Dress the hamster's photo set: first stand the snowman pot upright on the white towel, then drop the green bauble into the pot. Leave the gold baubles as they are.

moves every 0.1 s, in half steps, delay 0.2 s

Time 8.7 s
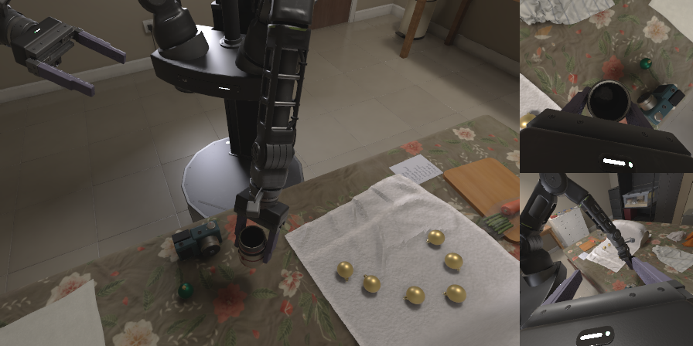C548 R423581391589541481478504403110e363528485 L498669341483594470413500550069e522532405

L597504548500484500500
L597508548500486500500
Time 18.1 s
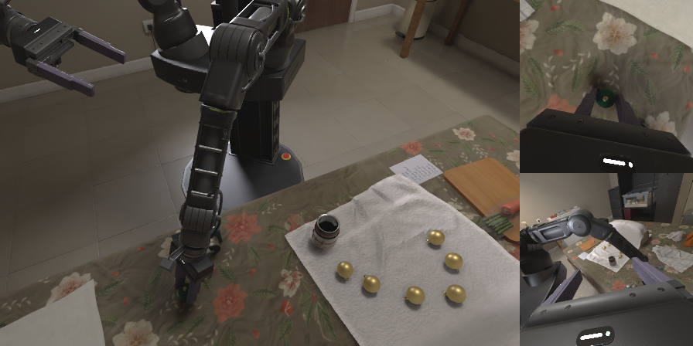C548 R423581391589541481478504403110e363528485 L448698325474593475431500573040e489572394

hold
L501498503500500500497
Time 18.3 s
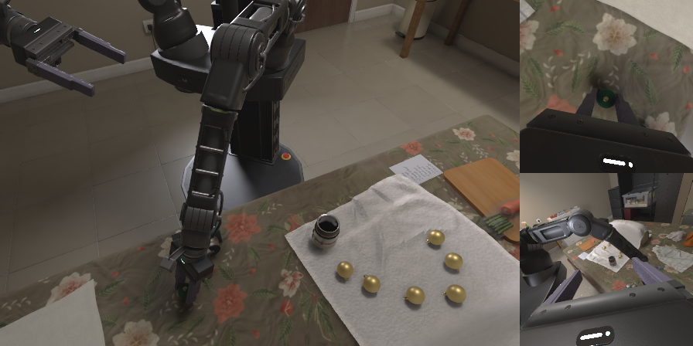C548 R423581391589541481478504403110e363528485 L448698324474593475431500572039e489572394

hold
L500498500
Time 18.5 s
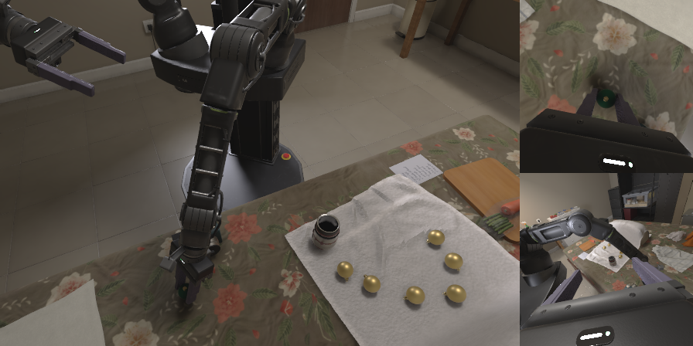C548 R423581391589541481478504403110e363528485 L448698325474593475431500572039e489572394

hold
hold
hold
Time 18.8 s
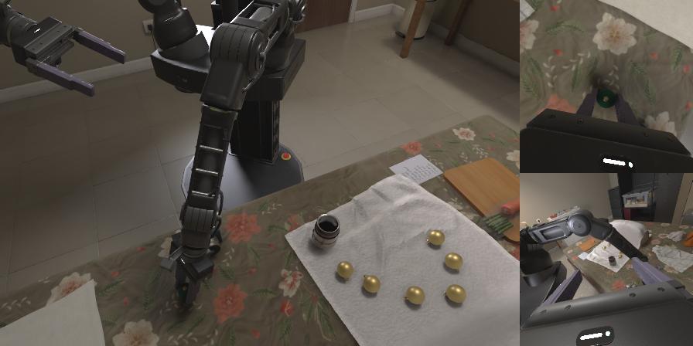C548 R423581391589541481478504403110e363528485 L448698324474593475431500572039e489572394

L502490501
L502478501
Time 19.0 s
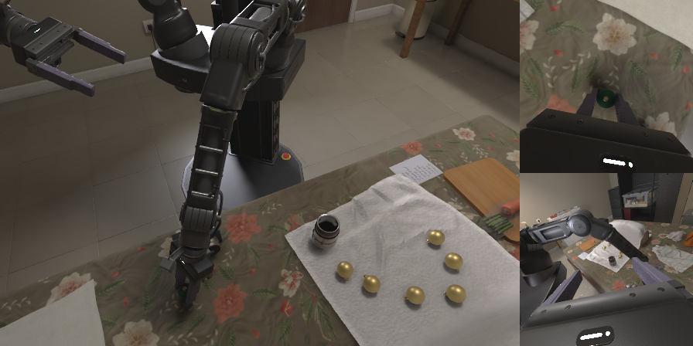C548 R423581391589541481478504403110e363528485 L448698324474593475431500572039e489572394

L502456501
L505440504500498500500
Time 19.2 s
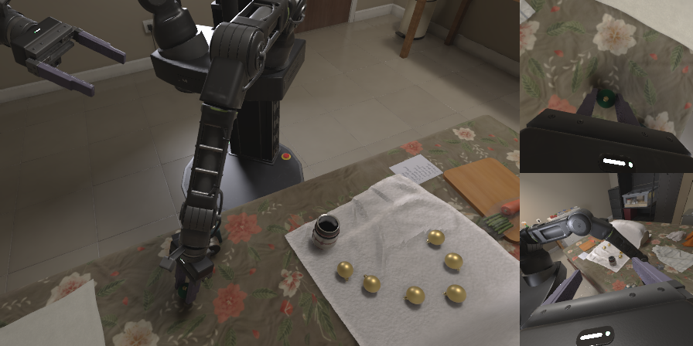C548 R423581391589541481478504403110e363528485 L448695324474593475431500572039e489570394

L515422506500496500500
L527410514501494498500
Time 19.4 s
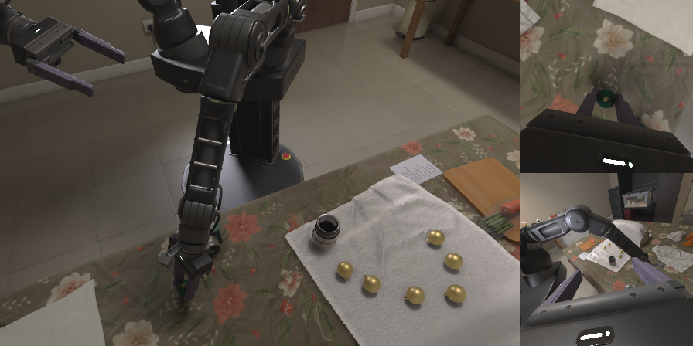C548 R423581391589541481478504403110e363528485 L449689324474593475431500572039e489564395

L550414521503490499500
L570428530503486499500
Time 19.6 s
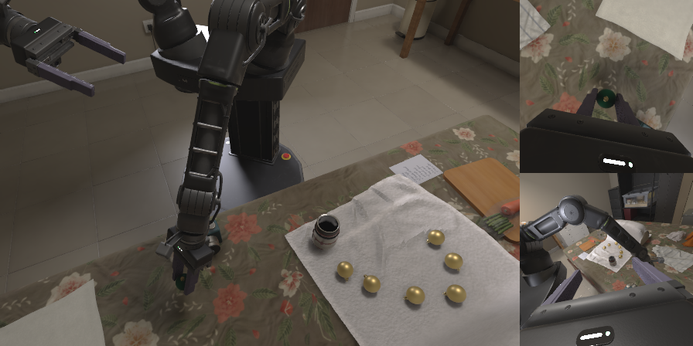C548 R423581391589541481478504403110e363528485 L451680326475593474429500570039e491554397

L587446535503484499500
L595464538503482499500
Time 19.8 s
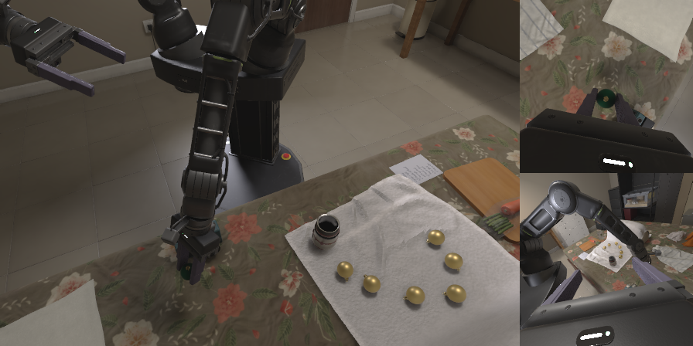C548 R423581391589541481478504403110e363528485 L461670330477593473424500566039e494544400

L600480542503482499500
L601488543503482499500
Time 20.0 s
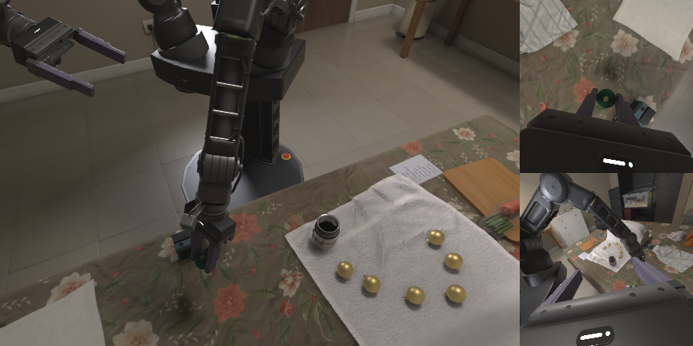C548 R423581391589541481478504403110e363528485 L469667333478594472421500561039e500537402

L604494542503482497500
L602498541503484497500
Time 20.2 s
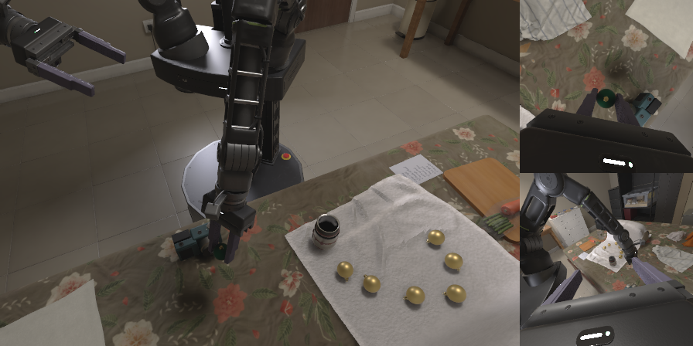C548 R423581391589541481478504403110e363528485 L480666337480594471417500556039e507533404

L601498543503484499500
L603496544503482499500
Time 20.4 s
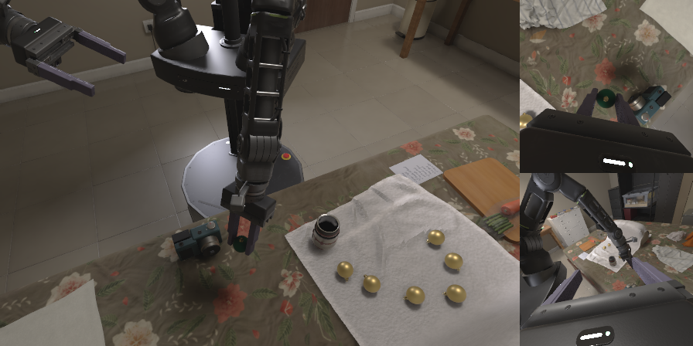C548 R423581391589541481478504403110e363528485 L491666342483594471414500551039e513530406

L601496543503482499500
L601498543503482499500
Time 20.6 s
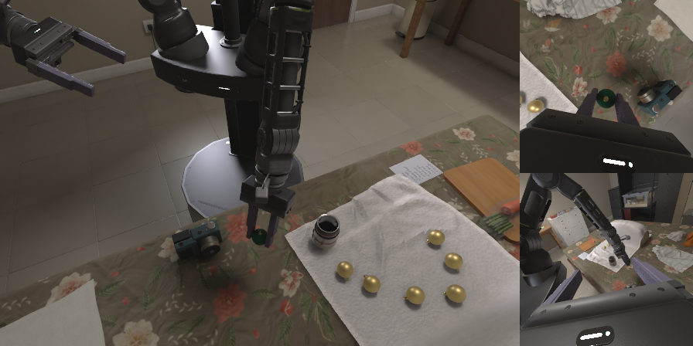C548 R423581391589541481478504403110e363528485 L502665346485594471410500544039e520528408

L601500543503484499500
L600502542503484499500
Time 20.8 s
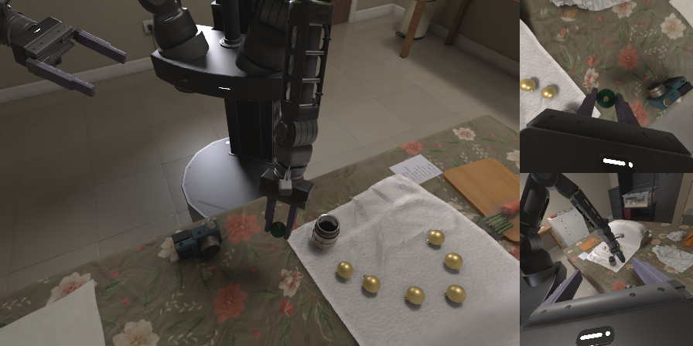C548 R423581391589541481478504403110e363528485 L514665351488595471408500538039e527526411

L592506539501488498500
L583512535501492498500
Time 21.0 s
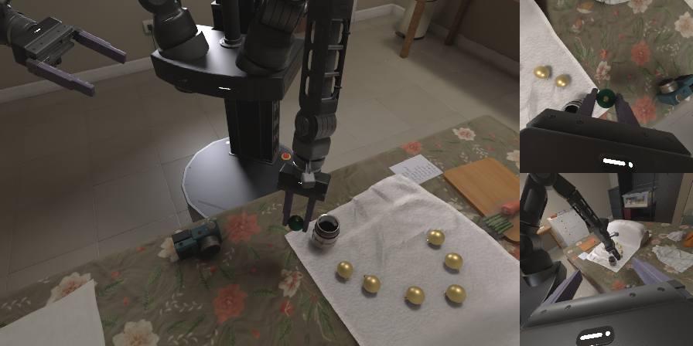C548 R423581391589541481478504403110e363528485 L525666355490595471405500532039e534525413

L570520530
L555526525500496500500
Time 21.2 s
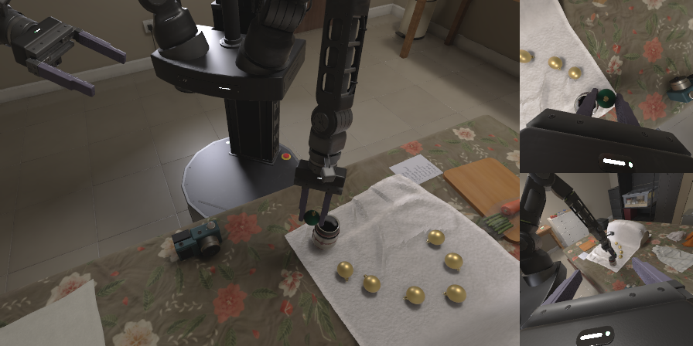C548 R423581391589541481478504403110e363528485 L534667359491595471404500529039e541526416

L534530517
L516532509500500500500
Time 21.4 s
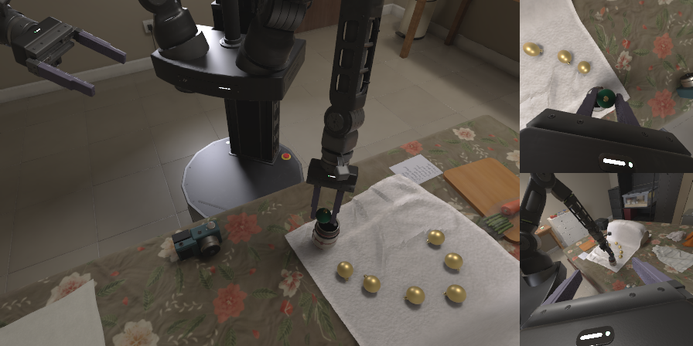C548 R423581391589541481478504403110e363528485 L540670362492595471404500528039e547528417

L505524504
L502514501
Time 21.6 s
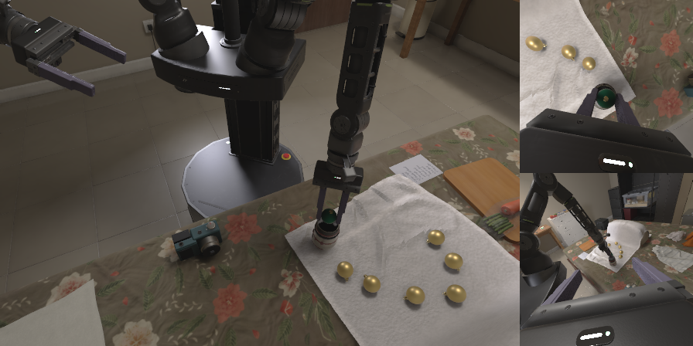C548 R423581391589541481478504403110e363528485 L542674363492595471404500528039e550531416

L502506501
hold
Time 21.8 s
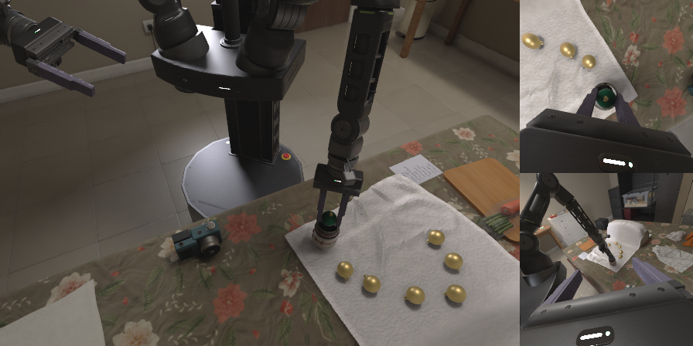C548 R423581391589541481478504403110e363528485 L543676363492595471404500528039e551533416

hold
hold
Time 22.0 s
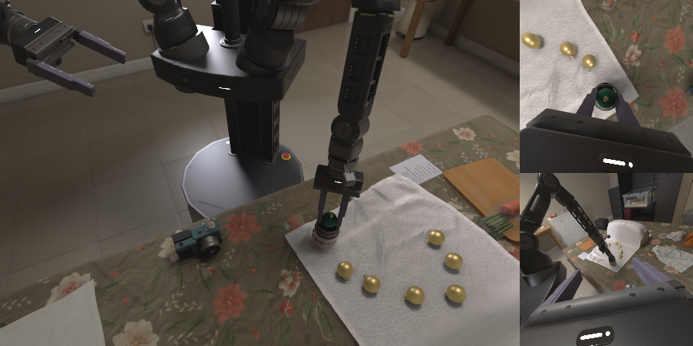C548 R423581391589541481478504403110e363528485 L543676363492595471404500528039e551533416

hold
L497498503
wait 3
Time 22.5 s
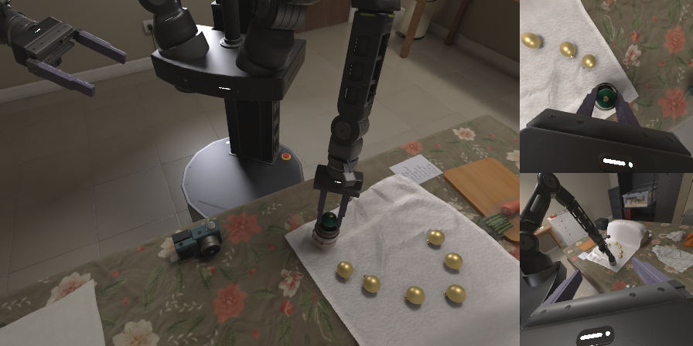C548 R423581391589541481478504403110e363528485 L542676363492595471404500528039e551533416

L499498502500500500531
hold
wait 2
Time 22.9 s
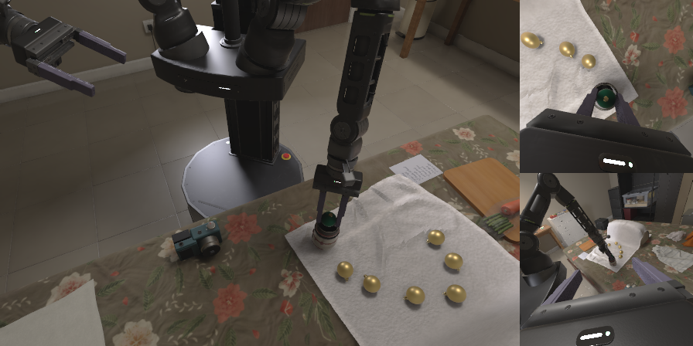C548 R423581391589541481478504403110e363528485 L542676363492595471404500528039e551533415

hold
hold
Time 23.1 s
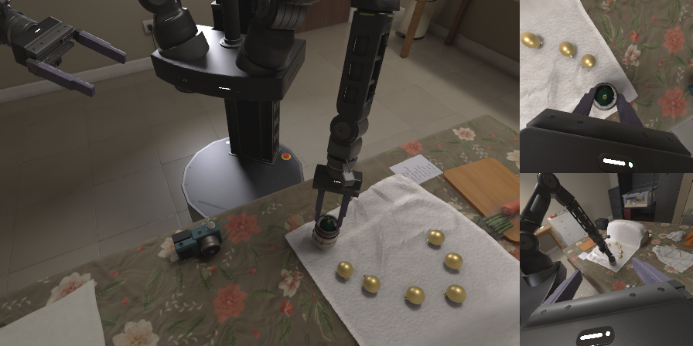C548 R423581391589541481478504403110e363528485 L542676363492595471404500528055e551533415

hold
hold
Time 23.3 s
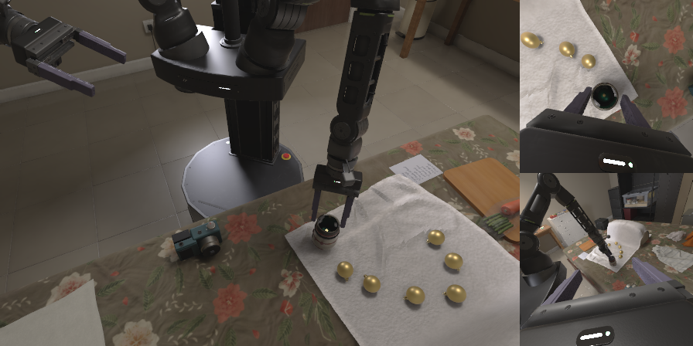C548 R423581391589541481478504403110e363528485 L542676363492595471404500528070e551533415

L499494502
L501486503
L502472505
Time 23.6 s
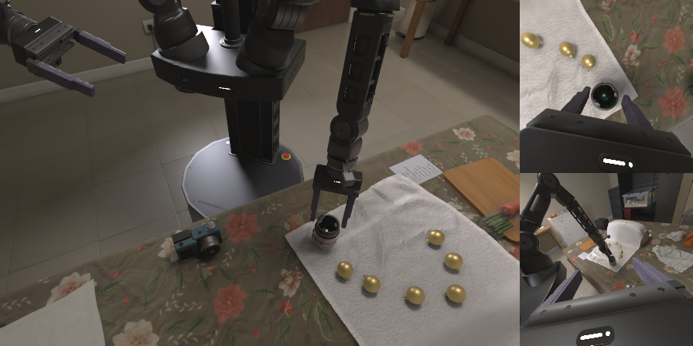C548 R423581391589541481478504403110e363528485 L542676363492595471404500528070e551532416

L503454508
L502434510
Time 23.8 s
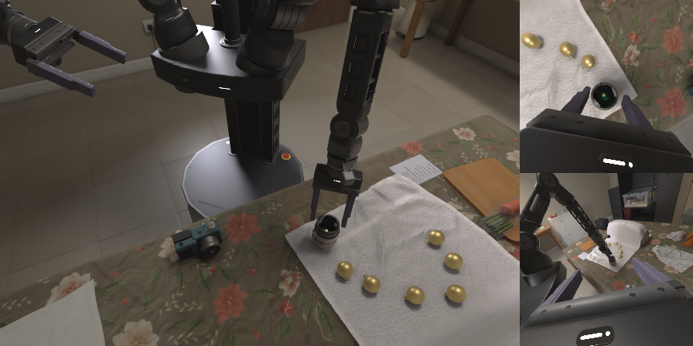C548 R423581391589541481478504403110e363528485 L542674363491595471404500528070e550530417

L503420512e472440547
L503416512
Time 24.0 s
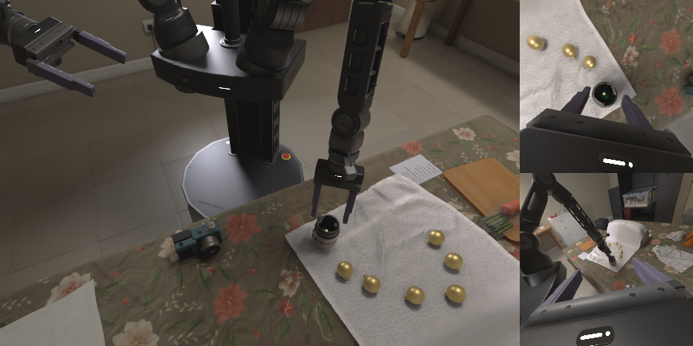C548 R423581391589541481478504403110e363528485 L543668364492595471404500528070e547524421

L503422512
L502436510
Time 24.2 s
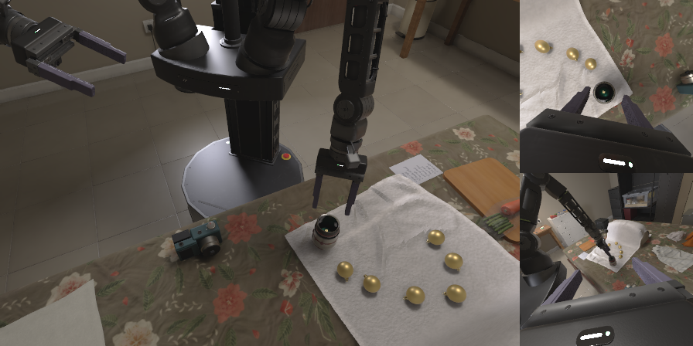C548 R423581391589541481478504403110e363528485 L543656366492595470404500528070e544518427

L501450507
L501462507
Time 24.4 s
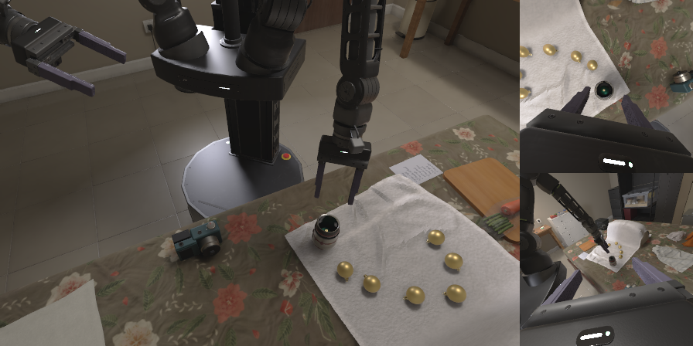C548 R423581391589541481478504403110e363528485 L543651366492595470404500528070e541513432

L502476505
L501488503
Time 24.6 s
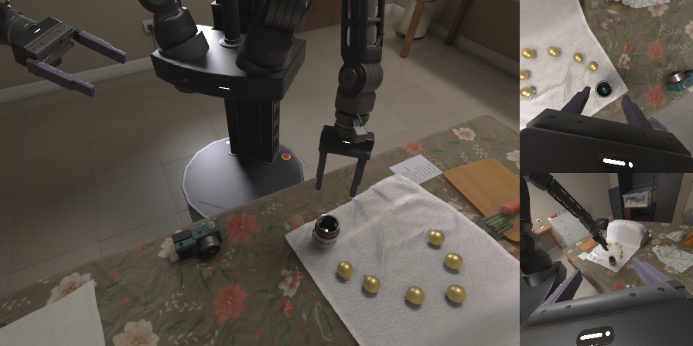C548 R423581391589541481478504403110e363528485 L543646367492595470404500528070e540511436

hold
hold
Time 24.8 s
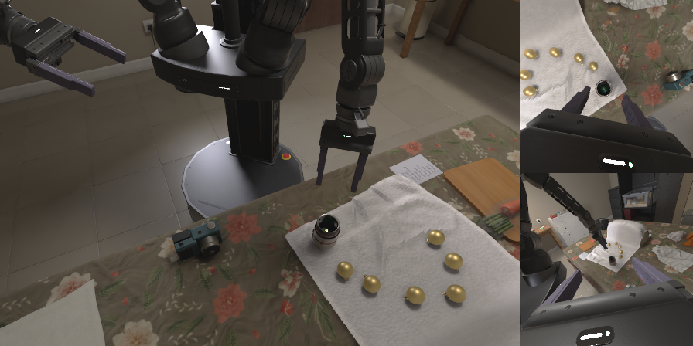C548 R423581391589541481478504403110e363528485 L543644367492595471404500528070e540511437

L499498502
hold
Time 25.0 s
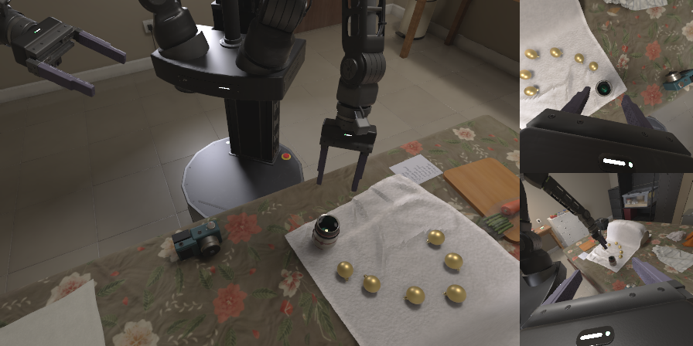C548 R423581391589541481478504403110e363528485 L543643367492595471404500528070e540510437

hold
hold
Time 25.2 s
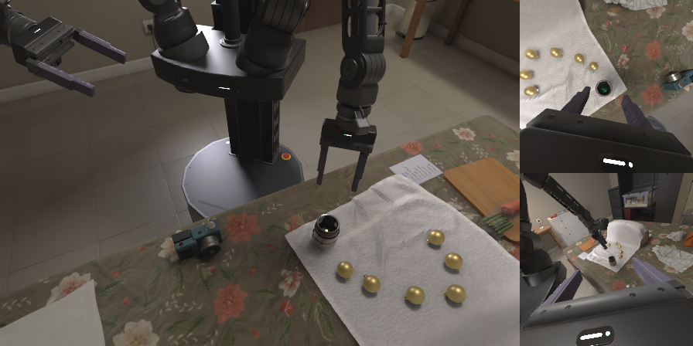C548 R423581391589541481478504403110e363528485 L543643367492595471404500528070e540510437

hold
hold
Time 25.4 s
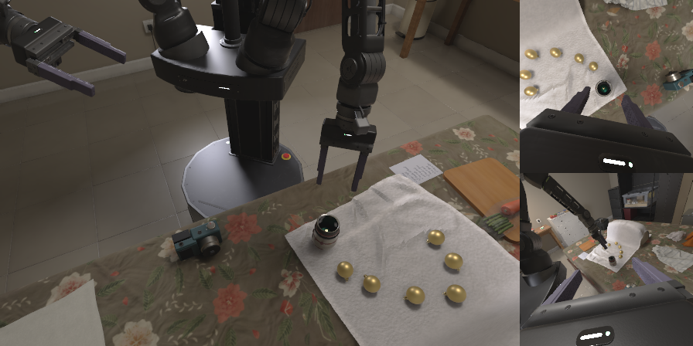C548 R423581391589541481478504403110e363528485 L543643367492595471404500528070e540510437

hold
hold
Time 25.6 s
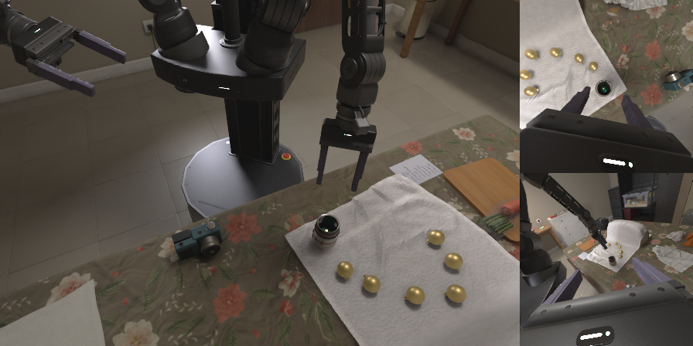C548 R423581391589541481478504403110e363528485 L543643367492595471404500528070e540510437

done
